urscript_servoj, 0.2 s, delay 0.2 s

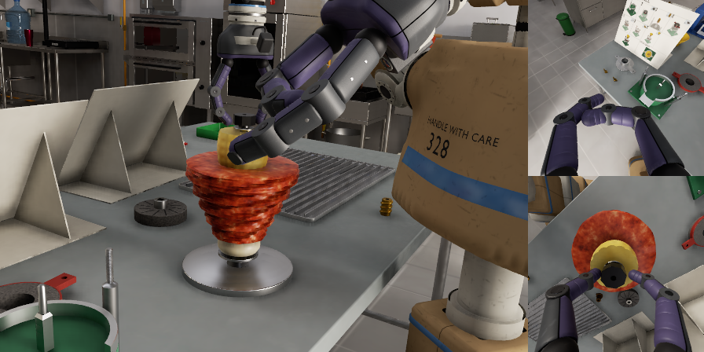R joints 147 13 -127 88 -73 54 155, 398 -199 1119, 0 0 -100, 100 1 0, 40, tips 0 -30 145, 0 26 146. L joints 133 43 -100 90 -72 -3 -137, 576 317 1202, 75 -6 -66, -7 -100 1, 0, tips 0 -28 105, 0 -25 146. Torso joints 469. Base. Camera 679 622 1267, -35 -89 -27, -93 35 6
servoj([2.5600, 0.2234, -2.2080, 1.5374, -1.2822, 0.9362, 2.6972]) # right
rq_move(175) # right
set_thumb([0.000, -0.030, 0.145]) # right
set_index([0.000, 0.026, 0.146]) # right
servoj([2.3157, 0.7534, -1.7372, 1.5636, -1.2642, -0.0592, -2.3847]) # left
rq_move(255) # left
set_thumb([0.000, -0.028, 0.105]) # left
set_index([0.000, -0.025, 0.146]) # left
set_torso([0.469])
set_base([0.000, 0.000, 0.0000])

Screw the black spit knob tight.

servoj([2.6070, 0.1968, -2.2915, 1.5664, -1.1652, 0.9776, 1.9177]) # right
rq_move(165) # right
set_thumb([0.000, -0.031, 0.146]) # right
set_index([0.000, 0.030, 0.147]) # right
servoj([2.3150, 0.7548, -1.7372, 1.5656, -1.2638, -0.0601, -2.3842]) # left
set_thumb([0.000, -0.029, 0.104]) # left
set_base([0.000, 0.000, -0.0001])
